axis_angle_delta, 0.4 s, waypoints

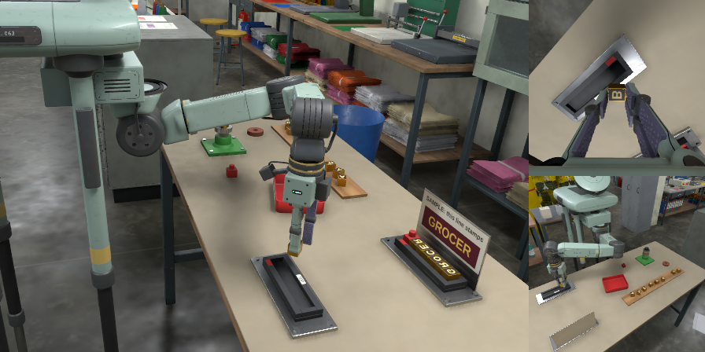R 461 -429 91, 0 1 -100, 66 75 0, 28. Base. Camera 88 -1181 612, 33 84 -42, 94 -34 5

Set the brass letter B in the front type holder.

position: -4.9 -8.7 -0.1; rotation: -0.02 -0.01 -1.00 34.9; gripper: 1.9
base: 0.0 0.0 0.0
